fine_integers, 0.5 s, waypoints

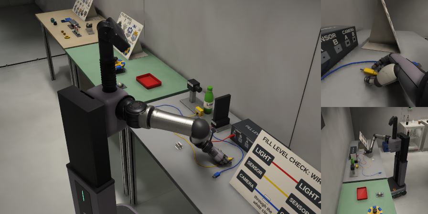R 445 -425 11, 68 -30 -67, -40 -92 0, 16, tips 13 19 105, 12 59 105, 5 37 62, -9 34 55. Base. Camera -745 -1107 1176, 60 59 -54, 70 -71 1
44548,-42457,1104,26688,-5545,11882,1624,1316,1920,10467,1238,5937,10510,532,3673,6187,-864,3358,5549,0,0,0

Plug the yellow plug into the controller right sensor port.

44585,-42495,1016,26684,-5542,11857,336,1254,2865,10488,1256,5112,10528,527,3687,6212,-866,3358,5559,0,4,1
